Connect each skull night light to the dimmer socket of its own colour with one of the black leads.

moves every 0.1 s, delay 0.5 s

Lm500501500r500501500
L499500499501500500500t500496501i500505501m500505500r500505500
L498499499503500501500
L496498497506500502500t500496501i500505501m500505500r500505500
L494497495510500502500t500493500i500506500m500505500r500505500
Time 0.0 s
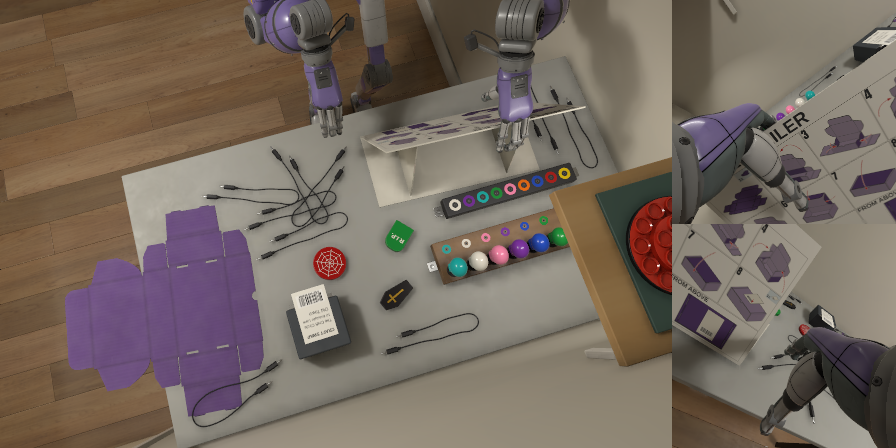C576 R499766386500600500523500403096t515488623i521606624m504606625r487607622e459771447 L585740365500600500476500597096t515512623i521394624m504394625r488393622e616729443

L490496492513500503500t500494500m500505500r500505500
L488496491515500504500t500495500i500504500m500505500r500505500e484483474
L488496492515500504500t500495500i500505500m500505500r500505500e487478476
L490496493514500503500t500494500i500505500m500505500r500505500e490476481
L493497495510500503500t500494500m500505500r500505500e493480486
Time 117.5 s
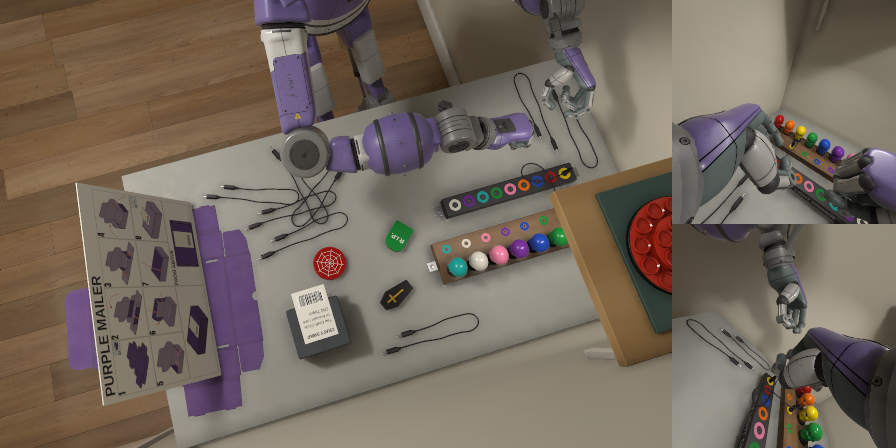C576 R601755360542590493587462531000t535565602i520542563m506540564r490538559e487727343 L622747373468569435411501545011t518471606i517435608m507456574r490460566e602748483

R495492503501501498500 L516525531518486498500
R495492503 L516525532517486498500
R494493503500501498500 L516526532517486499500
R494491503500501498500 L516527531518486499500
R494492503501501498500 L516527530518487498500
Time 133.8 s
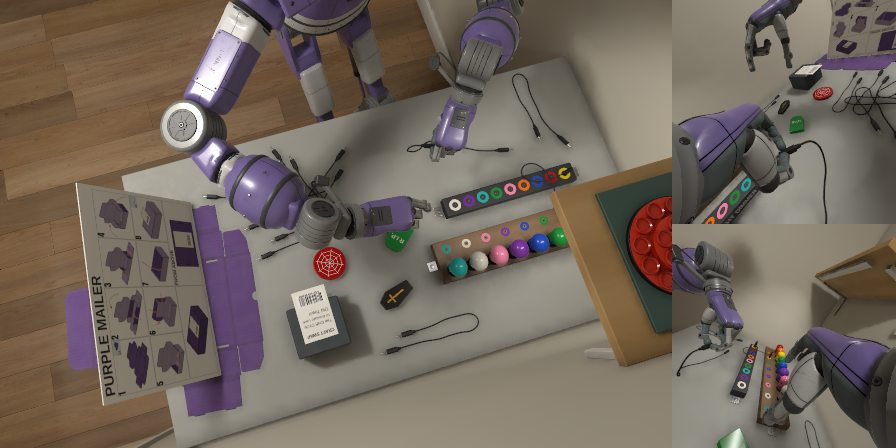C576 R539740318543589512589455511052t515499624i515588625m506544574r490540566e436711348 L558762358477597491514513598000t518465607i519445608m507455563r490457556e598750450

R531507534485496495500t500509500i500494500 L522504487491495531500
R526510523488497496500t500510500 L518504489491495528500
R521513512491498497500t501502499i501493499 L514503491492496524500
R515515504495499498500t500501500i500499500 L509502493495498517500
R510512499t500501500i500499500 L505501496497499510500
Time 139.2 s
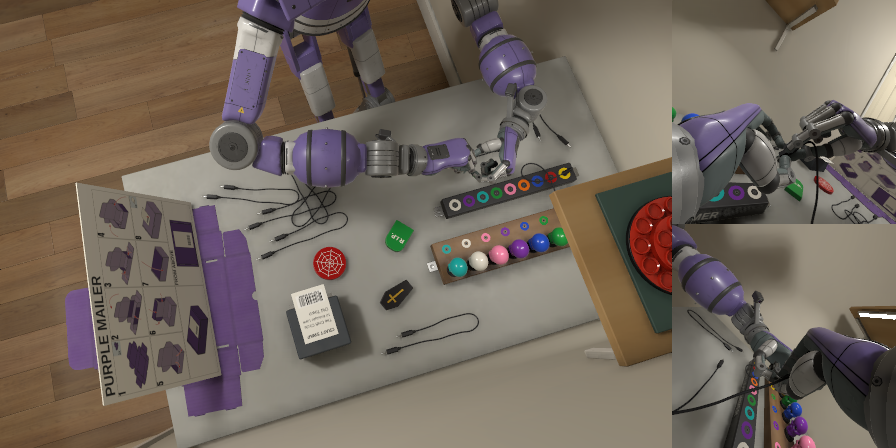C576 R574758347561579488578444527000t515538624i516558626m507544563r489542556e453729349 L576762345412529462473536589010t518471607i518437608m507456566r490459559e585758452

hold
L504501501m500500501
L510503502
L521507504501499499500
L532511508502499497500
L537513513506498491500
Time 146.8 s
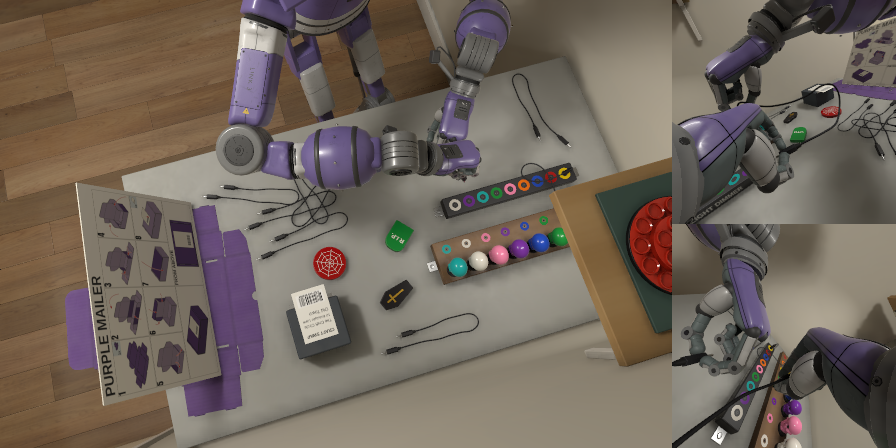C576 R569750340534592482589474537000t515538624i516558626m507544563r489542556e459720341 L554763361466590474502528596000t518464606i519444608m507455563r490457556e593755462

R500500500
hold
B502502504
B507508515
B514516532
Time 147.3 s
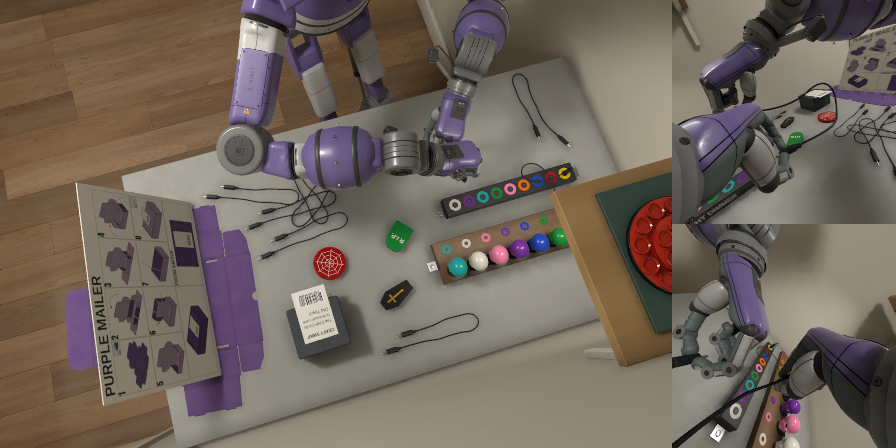C576 R569750340534592481589475538000t515538624i516558626m507544563r489542556e459720341 L553763360465590474502529596000t518464606i519444608m507455563r490456556e593755462

B521523547
B526529559
B528533565
B528534566
B527532563
B524527555
B518521544
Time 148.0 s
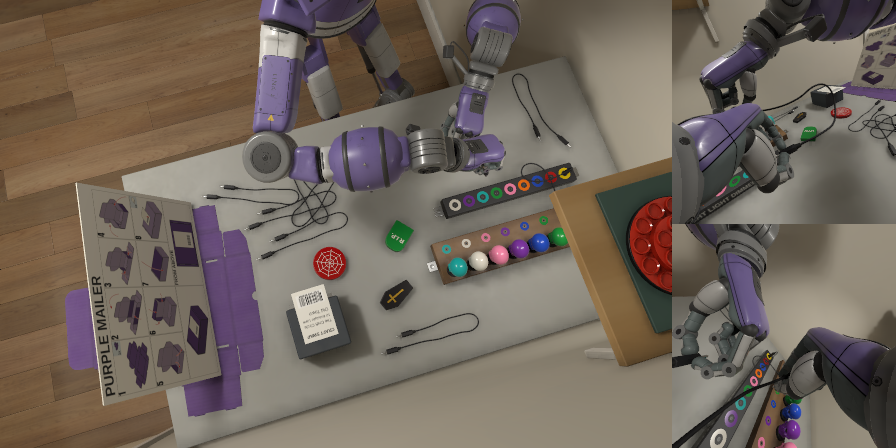C576 R590750346536592485585475547000t515538624i516558626m507544563r489542556e486720335 L571763365468590470492529595000t518464606i519444609m507455563r490456556e603755472

Lt501491496i502511493 B511513527
B504505511
hold
hold
hold
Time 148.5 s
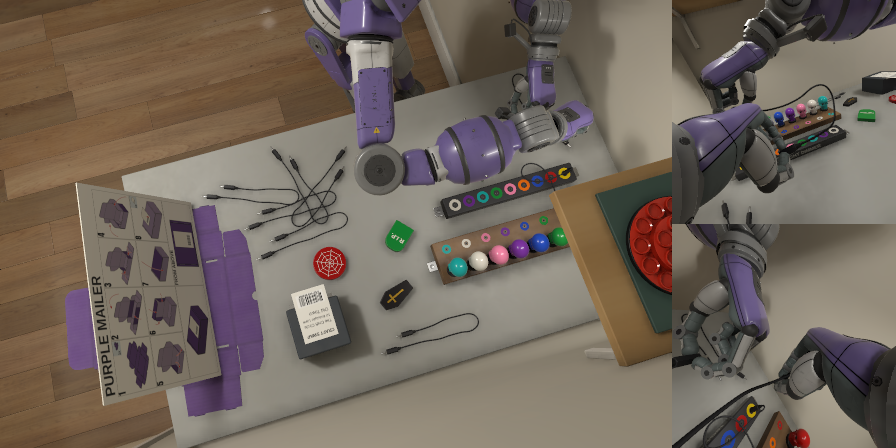C576 R634750366538592493572475565000t515538624i516558626m507544563r489542556e531720332 L611763380475590463471529591000t518464606i519444609m507455563r490456556e616755491

hold
hold
L500500500
hold
hold
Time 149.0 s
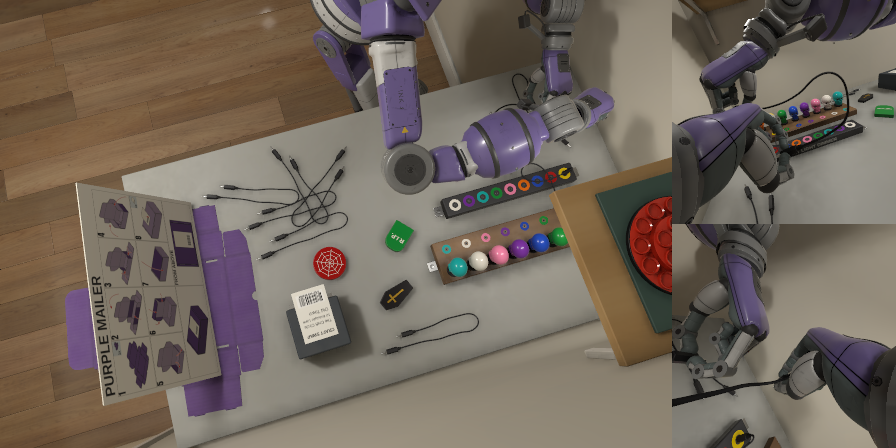C576 R638750370538592495570475567000t515538624i516558626m507544563r489542556e535720332 L615763383476590463468529590000t518465607i523446608m507455563r490456556e617755493

Lt502490495
hold
R500501499
R499504496500499502500 L501498498498500501500
R499509490500499505500 L502496496496499502500
R498515480501498509500 L505492492492498504500
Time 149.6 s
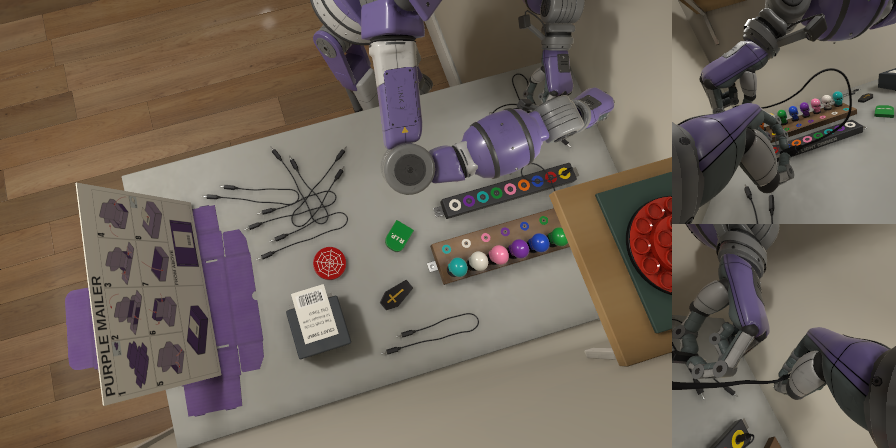C576 R639750370538592495570475567000t515538624i516558626m507544563r489542556e535720332 L615763383476590463468529590000t518465607i523446608m507455563r490456556e617755493

R497521471501497512500 L507489488488498506500
R496528464501496515500 L509486485484497507500
R496534465501495515500 L509486484484497507500t503490495i498510493
R497539477501497510500 L507489487487498506500
R498541488500499506500 L505492491491498504500
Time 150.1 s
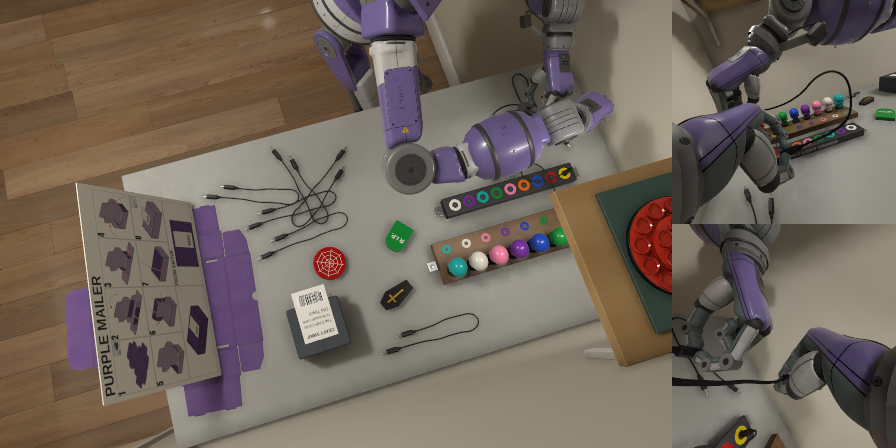C576 R638752367534594495570478568000t515538624i516558626m507544563r489542556e536720332 L616762382475588459467532589000t518465607i523446608m507455563r490456556e616756493

R499531496 L502496496495499502500i501509494
R500518500 L501498499498499501500
R500509500
L500500500
hold
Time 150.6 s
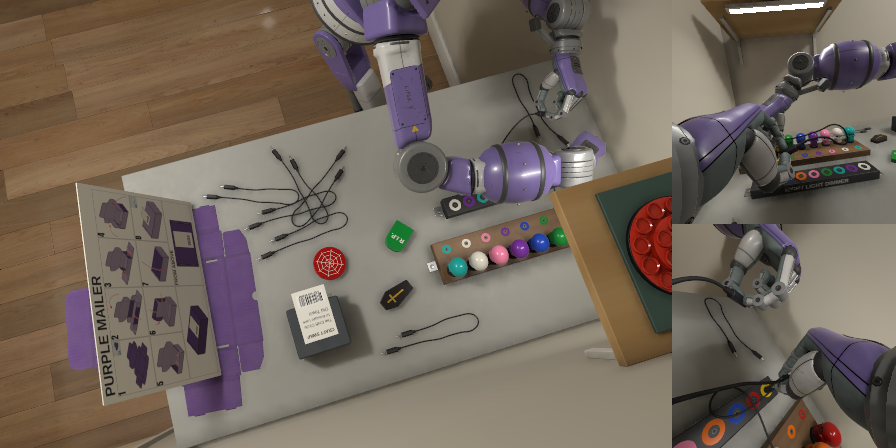C576 R635770352512599499569492572000t515538624i516558626m507544563r489542556e542722335 L620755374467571438459548577000t520465607i519446608m507455563r490456556e614757492

hold
hold
hold
hold
R499502501502499503500
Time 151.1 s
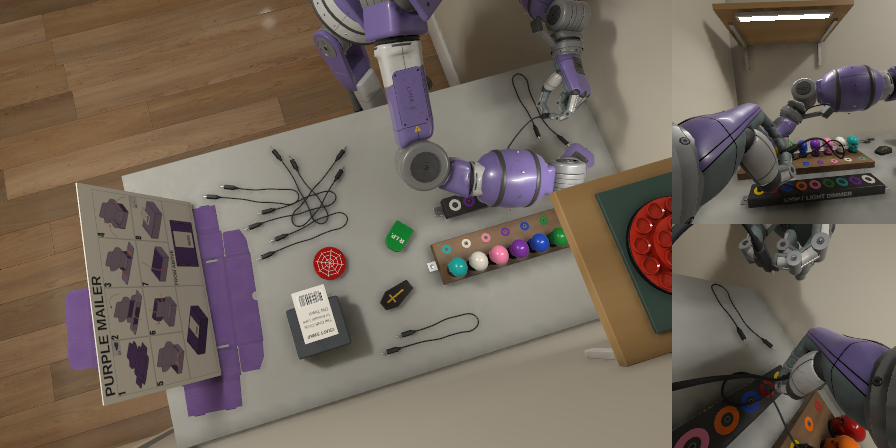C576 R635777351511599499569493572000t515538624i516558626m507544563r489542556e542724336 L620754373467569435457550575000t520465607i519446608m507455563r490456556e613757492

R499504502503499506500
R500505502502500505500
R500505501
R499505500
R500505500 Lt500489494
R501504499
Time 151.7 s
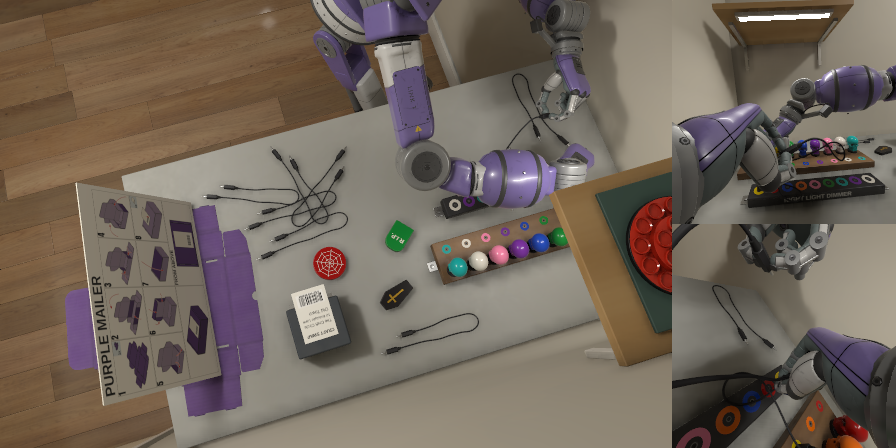C576 R635778352507600501569494572000t515538624i516558626m507544563r489542556e544724336 L620754373467569435457550575000t520465607i519446608m507455563r490456556e613757492

R501503500
R500504500
R500506500
Lt500490495
hold
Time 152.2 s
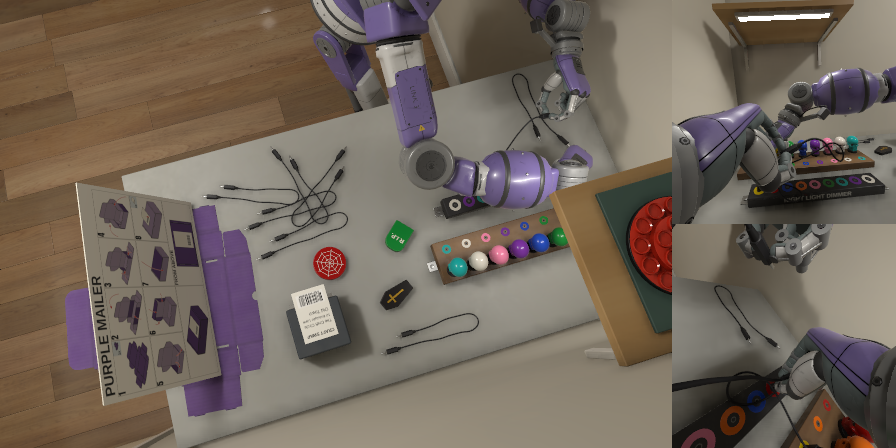C576 R635780352505600502569495572000t515538624i516558626m507544563r489542556e545725337 L620754373467569435457550575000t520465607i519445608m507455563r490456556e613757492

hold
hold
hold
R500506499t502522491i504477490m500501500r500501499
R500507499t503523490i505476489 Lt499490494
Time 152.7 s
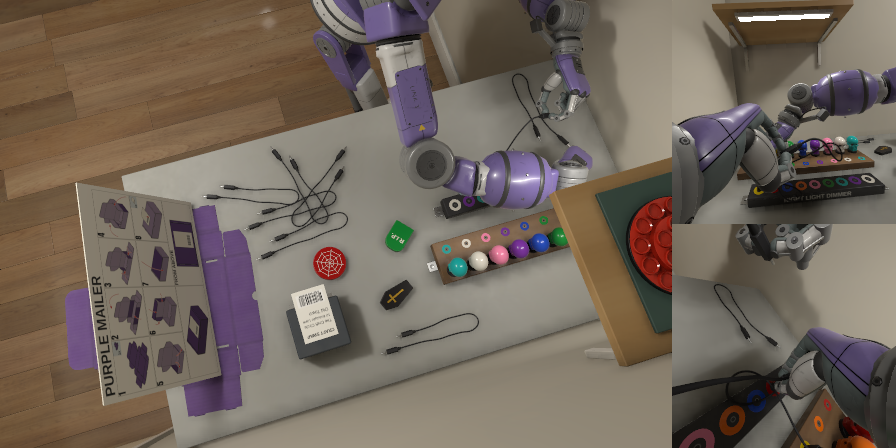C576 R635781352505600502569495572000t515538624i516558626m507544563r489542556e545725337 L620754373467569435457550575000t520465607i519446608m507455563r490456556e613757492

R499508500i504475489
R499507500
hold
hold
hold
R499507500
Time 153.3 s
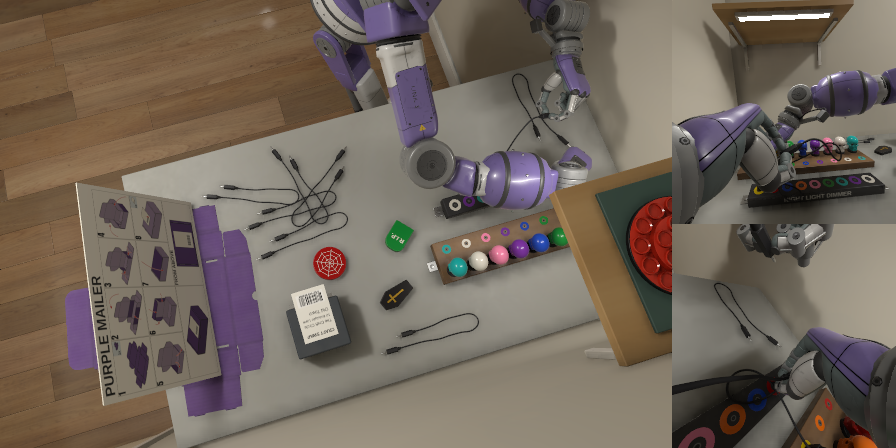C576 R635782352505600502569495572000t515539624i516558626m507545563r489543555e546726338 L620754373467569435457550575000t520465607i519445608m507455563r490456556e613757492

hold
hold
hold
hold
hold
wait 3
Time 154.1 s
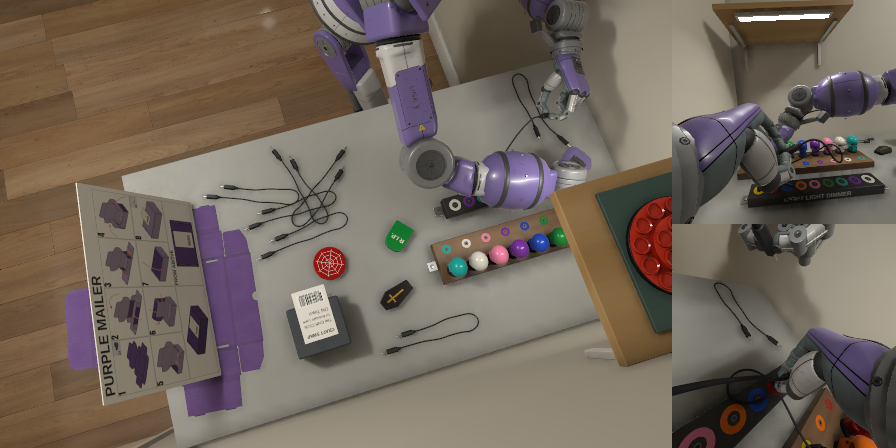C576 R635782352506600502569495572000t515539624i517558626m507545563r489543555e545726338 L620754373467569435457550575000t519465607i519445608m507455563r490456556e613757492

hold
hold
hold
hold
hold
hold
hold
Lt498490495
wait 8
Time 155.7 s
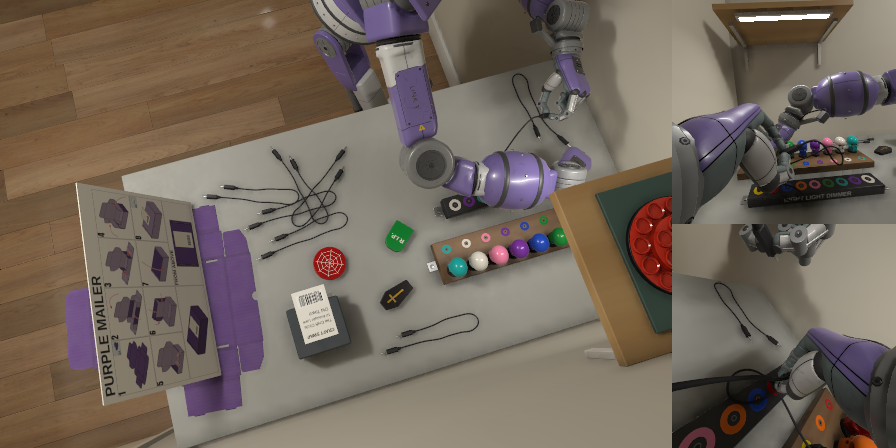C576 R635782352506600502569495572000t515539624i517558626m507545563r489543555e545726338 L620754373467569435457550575000t518465607i519445608m507455563r490456556e613757492

hold
hold
hold
hold
hold
hold
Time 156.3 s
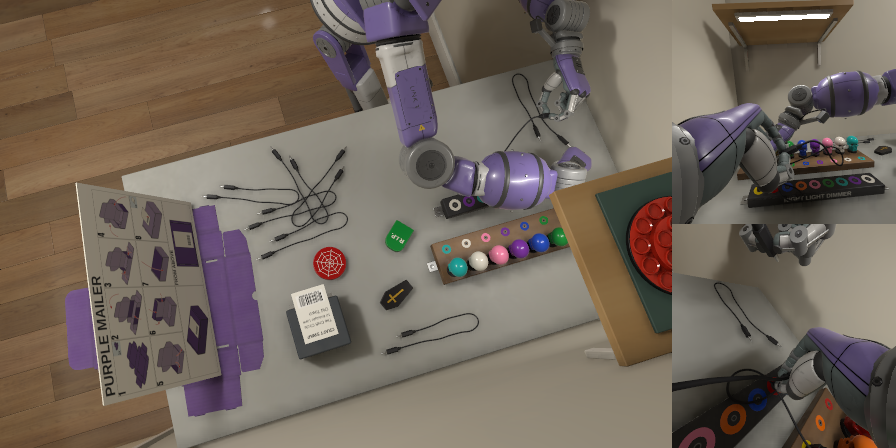C576 R635782352506600502569495572000t515539624i517558626m507545563r489543555e545726338 L620754373467569435457550575000t518465607i519445608m507455563r490456556e613757492

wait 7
R500502500
R500499500500499500500t502517493i503480491m500499501r500499502
R500498500t501503498i500494497m500498504r500499505
Rt500491500i498505499m500500508r501497509
Rt501489501i495510500m499499510r500499507
R501498500t500489501i497510500m499500509r500499505 L500500500
R500493499t500494501m500500504r500499503 L502500499499500501500
R500485499t500499500i499501500m500501504e498491495 L504500497498499503500
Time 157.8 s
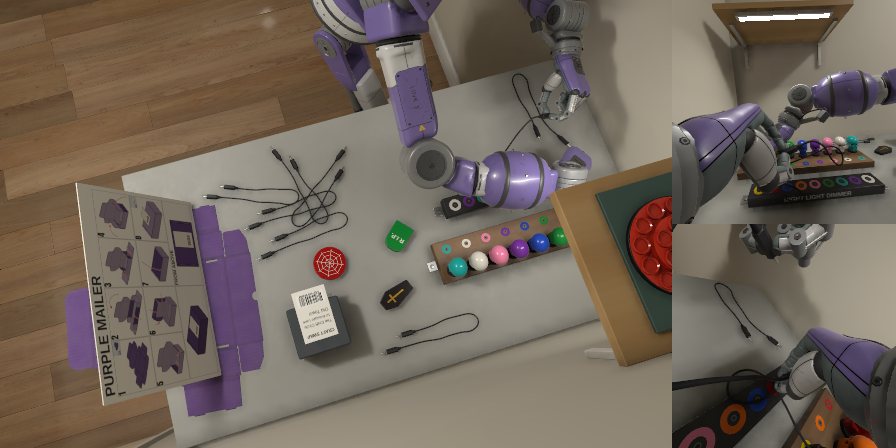C576 R635782352506600502569495573000t515538624i521557626m507545564r489543556e545726337 L620754373467569435457550575000t518465607i519445608m507455563r490456556e613758492

R499471497500499498500m500500501e496486491 L509499493497497506500
R499459495501497495500m500499500 L513497489495496509500
R498451492502494491500m500500498 L519496485493495512500
R498449491502492487500 L522495483492494513500
R499449492503490484500 L523495482492493514500
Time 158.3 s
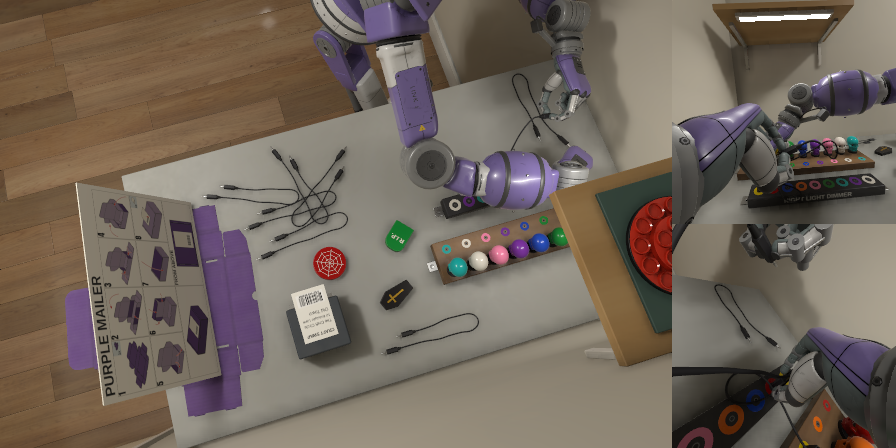C576 R635779351506600502569495573014t515526625i515567625m506544575r490540566e545724336 L621753373467568435456550575000t518465607i519445608m507455563r490456556e613757492

R499448492503489483500 L524495481492492515500
R500449494503489482500e494491495 L525496480491492515500
R503452497503489482500e498492497 L525495480491492515500
R507462501502490484500 L524495480491493515500e506496481
R509475505502491487500 L522496482492493514500e508495484
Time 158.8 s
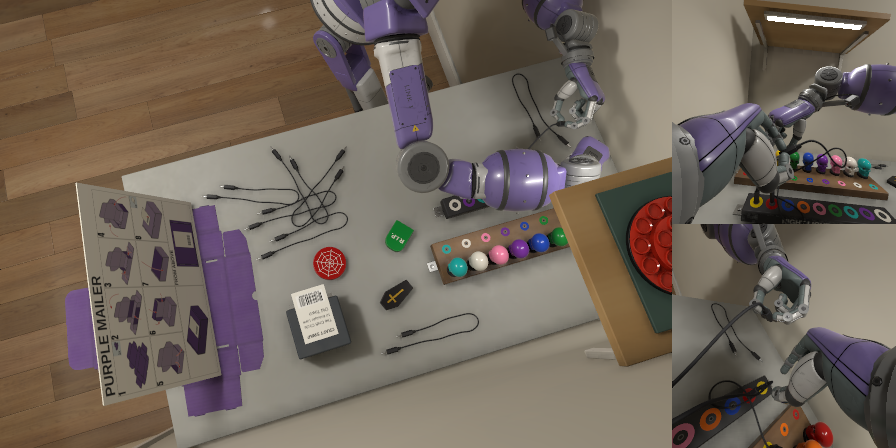C576 R635755348521598505560483578012t515527624i515566625m506544574r490540566e540717332 L629751365461553425441548565000t518465607i519445608m507455563r490456556e613758485

R510491506502495492500 L517498487494494511500
R509502505501498497500 L509498492496496507500
R505506503 L504500497
hold
hold
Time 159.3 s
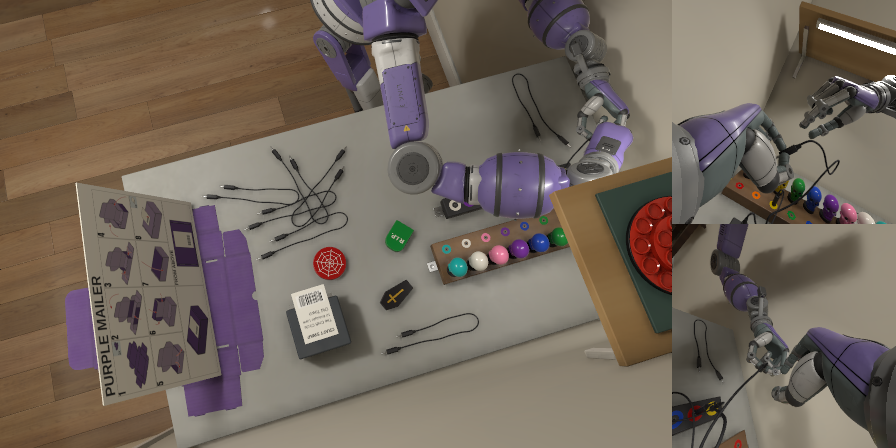C576 R637731347548586516535465587012t515527624i515566625m506544574r490540566e540715331 L642747354460529413421537549000t517465607i519445608m507455563r490456556e615757475

L500500500
hold
hold
hold
hold
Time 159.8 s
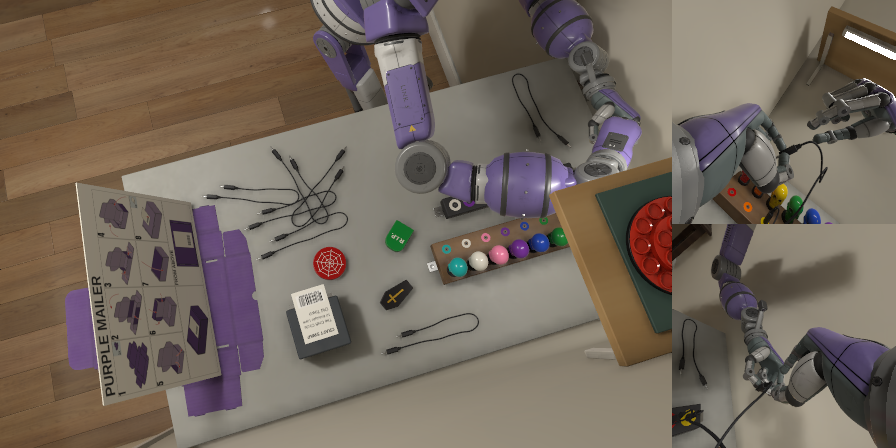C576 R641731349552583518530462587012t515527624i515566625m506544574r490540566e542716332 L646746351462521410416532543000t517465607i519445608m507455563r490456556e615756472

hold
R501502500501501501500
R503505501502503501500
R506511501504505502500
R508515501505507502500 Lt501491495i502510493
R507518503505508502500
R505518505505508502500
R501513506
R499509505501501501500
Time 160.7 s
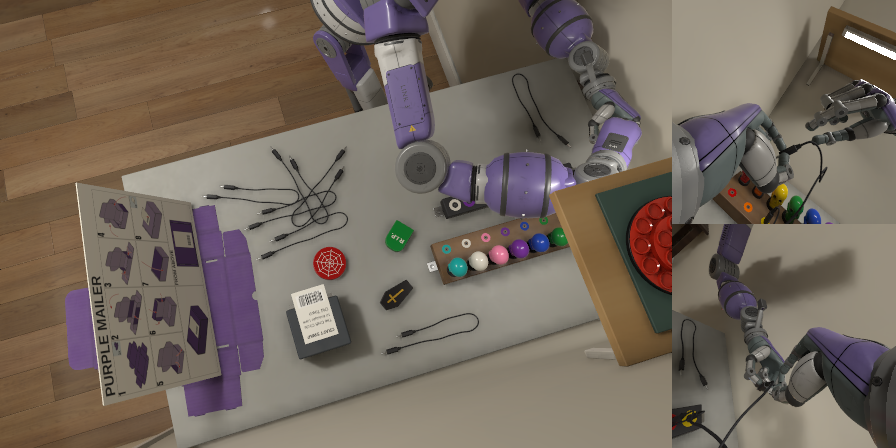C576 R641732349551584519533461586012t515527624i515566625m506544574r490540566e542717332 L646746351462521410416532543000t517465607i519445608m507455563r490456556e615756472

R499505503
hold
hold
hold
hold
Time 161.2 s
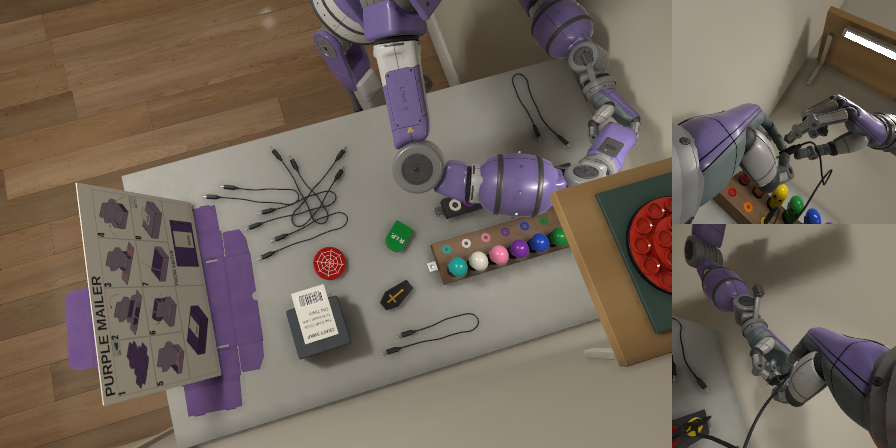C576 R644740351551584519544456578012t515527624i515566625m506544574r490540566e540722334 L646746351462522410416532543000t518465607i519445608m507455563r490456556e615756472

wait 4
Rt500505500i500496500
hold
Ri500496500
Rt500504500i500496500
Rt500504500i500496500
Rt500504500i501495500
Rt500504500i501495500
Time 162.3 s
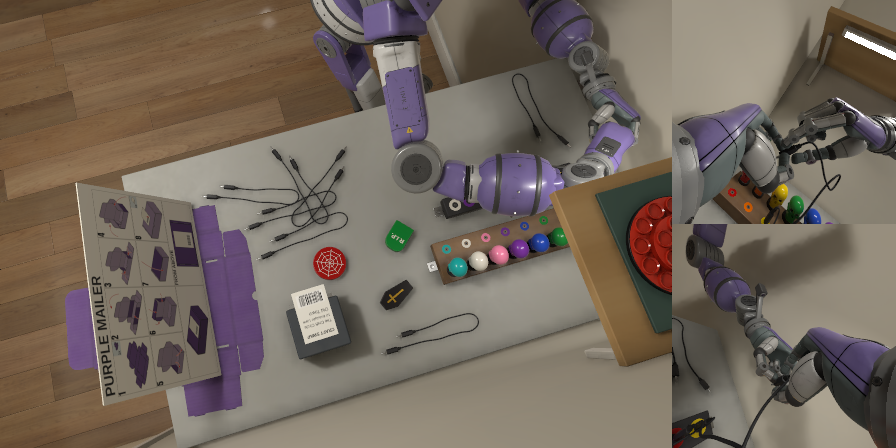C576 R644741352550584520544456578010t515530624i515564625m506544574r490540566e540722334 L646746351462522410416532543000t518465607i519445608m507455563r490456556e615756472

Rt500501500i500499500
Rt500508498i501492498m500500499r500501499
Rt501515495i502486495m500500497r500500497
Rt502519493i503481493
Rm500500497r500500497
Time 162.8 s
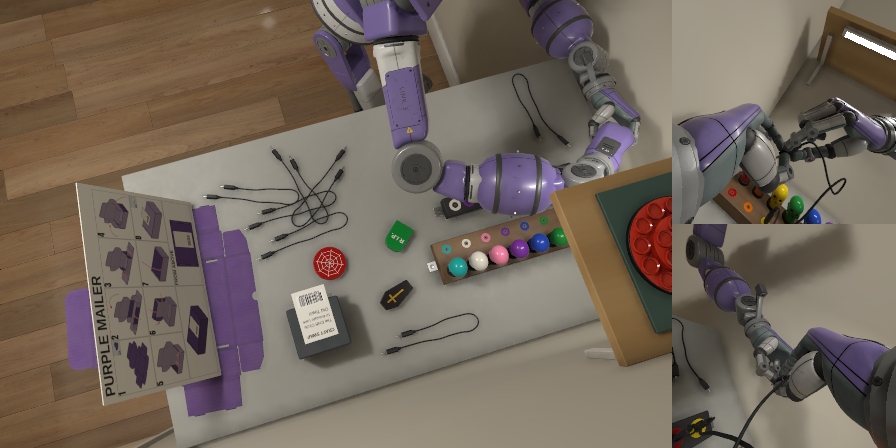C576 R644741352550584520544456578001t515535625i516559626m506544574r490540566e540722334 L646746351462522410416532543000t518465607i519445608m507455563r490456556e615756472

Rm500500497r500500497
Rm500500497r500500497
Rm500500497r500500497
hold
Rm500500497r500501497
hold
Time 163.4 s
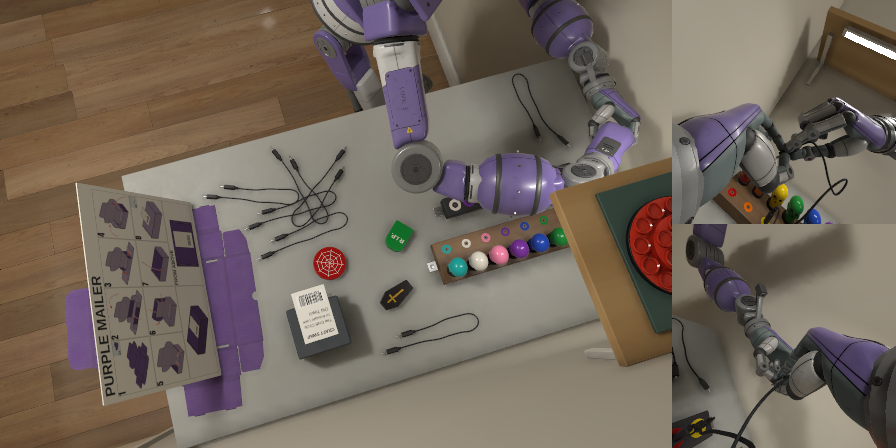C576 R644741352550584520544456578000t515537624i516557626m506544571r490540563e540722334 L646746351462521410416532543000t518465607i519445608m507455563r490456556e615756472

hold
Rm500500497r500501498
hold
hold
Rm500501499r500502499
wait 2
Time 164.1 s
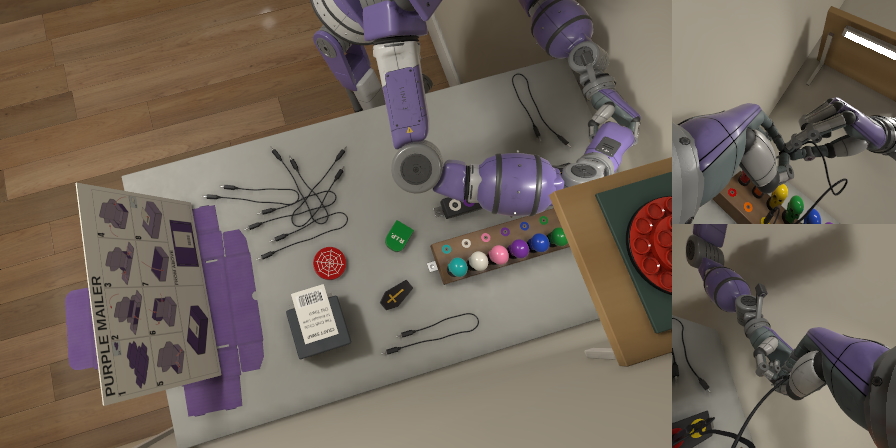C576 R644741352550584520544456578000t515537624i516557626m506544566r490541557e540722334 L646746351462521410416532543000t518465607i519445608m507455563r490456556e615756472

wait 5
Lt501491496
Lt501496498i501505497
Lt500501500i500500501
Li500499500
Lt500502500i500498500
Lt500503500i500497499
Lt500504500i499496500
Lt500506501i499492500m500501504r500502504
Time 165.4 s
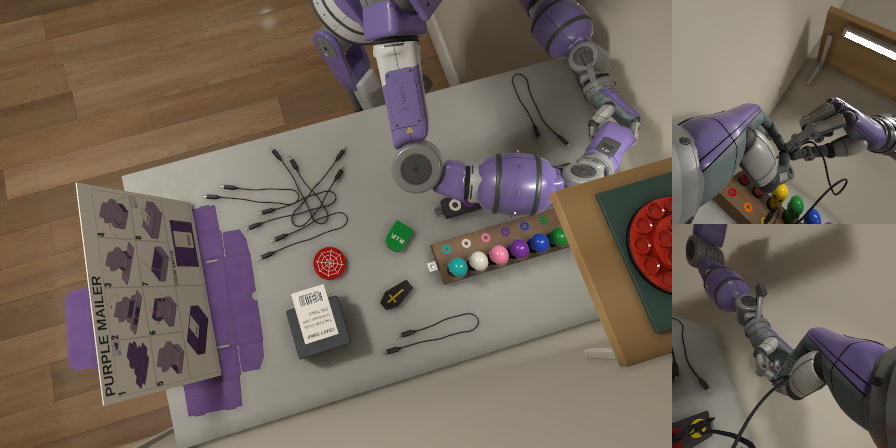C576 R644741352550584520544456578000t515537624i516557626m506545563r490544555e540722334 L646746351462521410416532543000t518465607i519445608m507455563r490456556e615756472

Lt500503500i499493500m500502507r500501505
Lm499502507r500501505
Lt500499499m499500506r500501505
Lm500500505r500501504
Lr500502504
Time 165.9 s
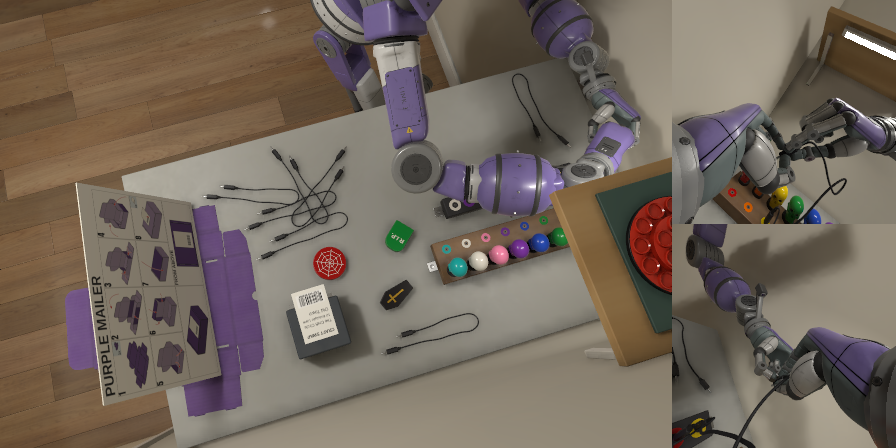C576 R644741352550584520544456578000t515537624i516557626m506545563r490544555e540722334 L646746351462521410416532543007t518469607i518441608m507455563r490456556e615756472

Lm500500502r500501502
hold
L502501504
L504504509
L500504520
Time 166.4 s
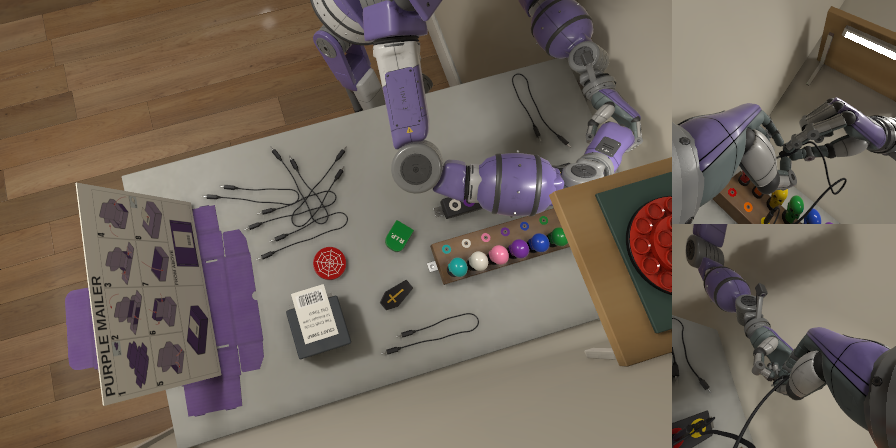C576 R644741352550584520544456578000t515537624i516557626m506545563r490544555e540722334 L646746351462522410416532543011t518471606i518435608m506457573r490459564e615756472

L491500532
R500499500500507503500 L477490532501499500500
R502498500500518509500 L467480523502498499500e453518508
R505498496500525514500 L474477509502497499500e466511497
R510500493500528515500 L488482499502496500500e486503491
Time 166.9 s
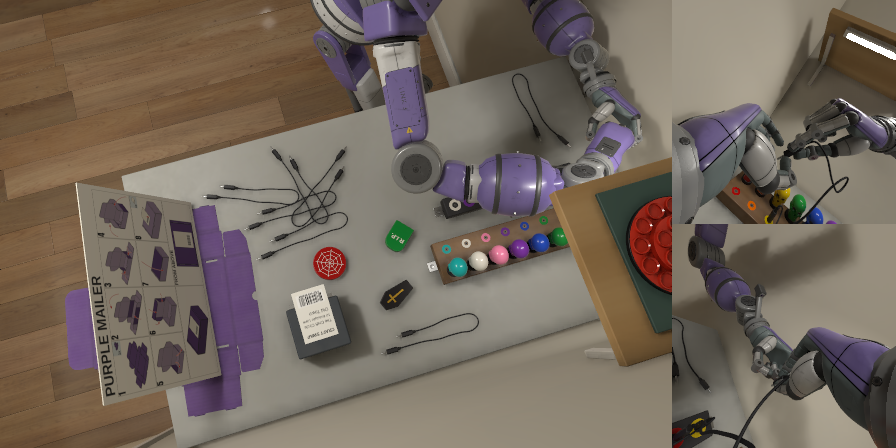C576 R644741352550584520544456578000t515537624i516557626m506545563r490544555e540722334 L646747355462522410416532543011t518471606i518435608m506457574r490460566e615757476

R517507489500528515500 L504489492502497500500e504498490
R522516486500526514500 L514496490502498500500e517495492
R525525483500524513500 L520501491e521494495
R525532481500522512500 L523504494501498499500e519493496
R525539481500520511500 L520504496
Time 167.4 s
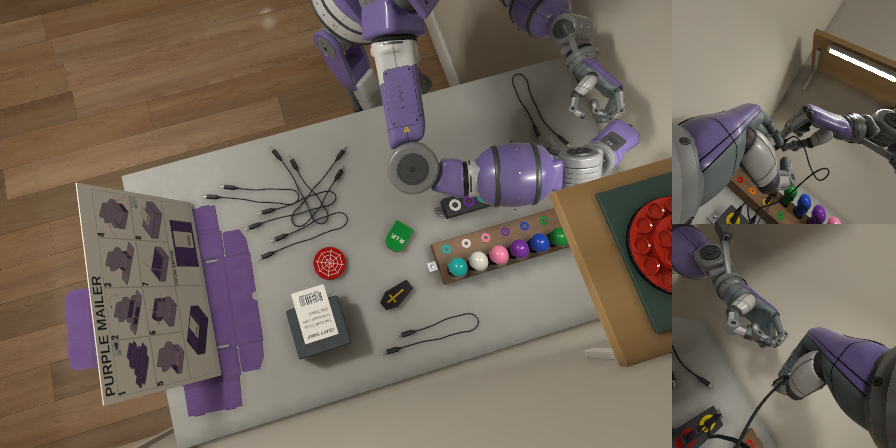C576 R645741350538592505573466559000t515537624i516557626m506545563r490544555e538716331 L635739365467525409414532540011t518471606i518435608m506457574r490460566e599763480

R524545482499516509500 L513503499501499500500
R520550485499512507500 L507503500
R515548489500507504500
R508538493500503501500
R503526497
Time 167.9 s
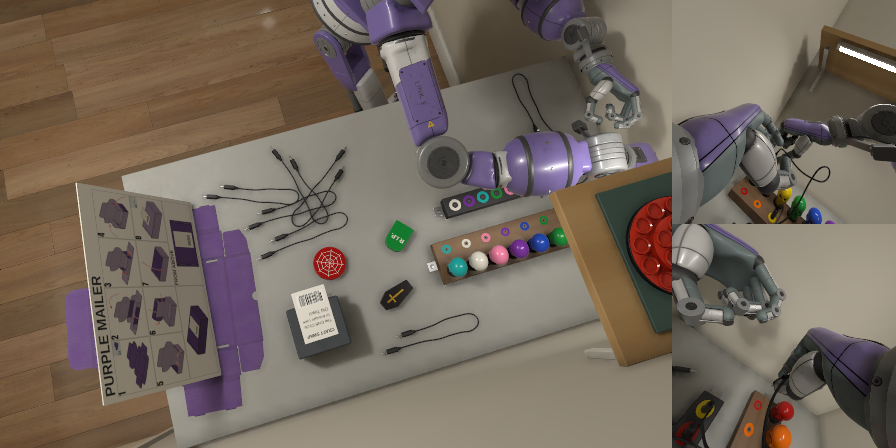C576 R657755340515599494596486522000t515537624i516557626m506545563r490544555e553715335 L645739361470527409413532538011t518471606i518435608m506457574r490460566e608760478

R501514499
R500506500 L500500500
R500501500
hold
hold
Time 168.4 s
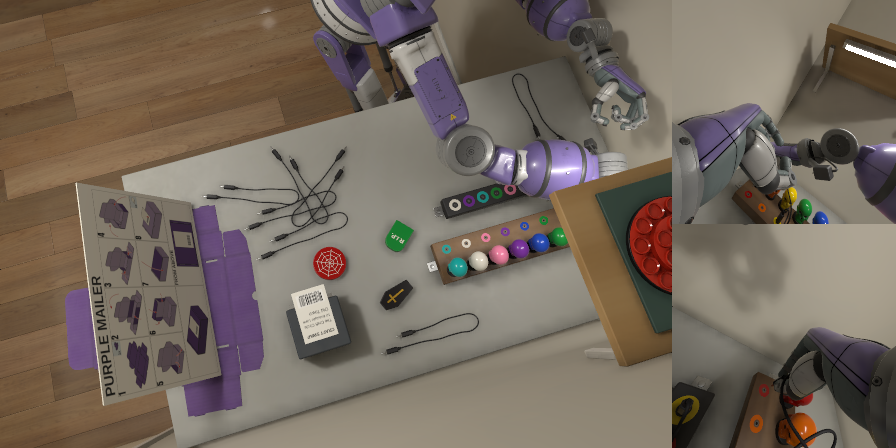C576 R664776335508599492599493511000t515537624i516557626m506545563r490544555e563722343 L647740361470528409413531538011t518471606i518435608m506457574r490460566e610759478

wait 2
R501503500501500502500
R501506500502500504500
R501507501
R501507500
R500508500
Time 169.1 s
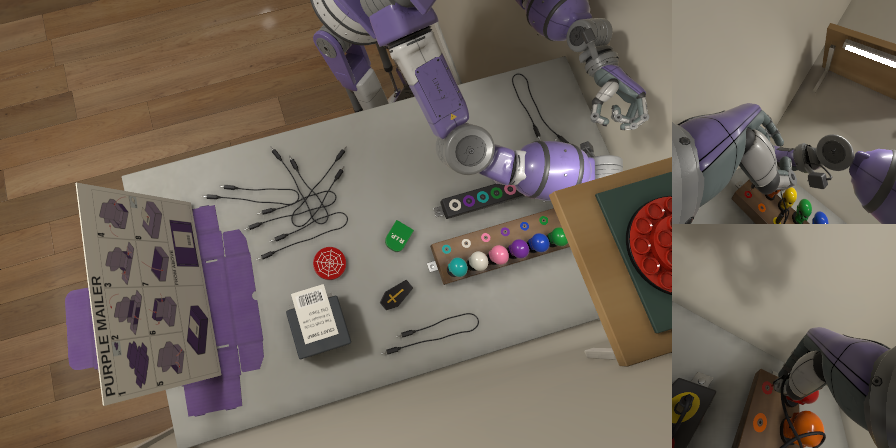C576 R664778335508599492599493511000t515537624i516557626m506545563r490544555e563722343 L647740361470528409413531538011t518471606i518435608m506457574r490460566e610759477

R500507500
R499506500
hold
hold
hold
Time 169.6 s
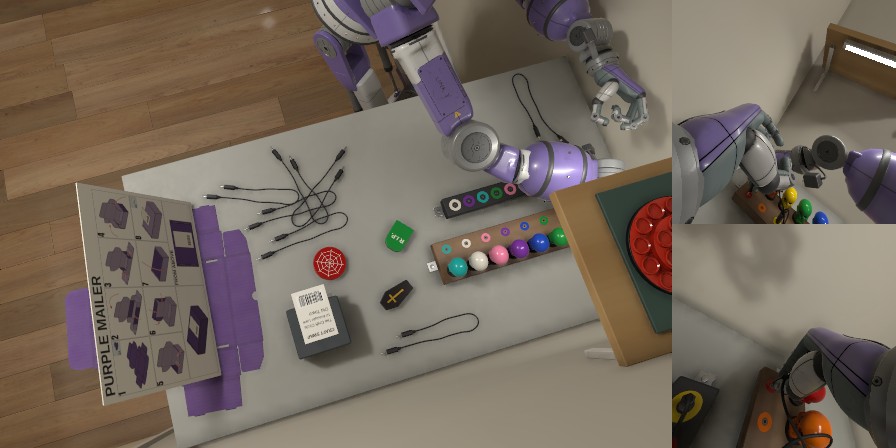C576 R664781335505600494599496511000t515537624i516557626m506545563r490544555e566723345 L647740361470528409413531538011t518471606i518435608m506457574r490460566e610759477

R499503500t502521492i504478491r500499501
R499505500t504532485i507468483m500499500
R499507500t505536481i508464479
R498508500
R498510500
R498512499
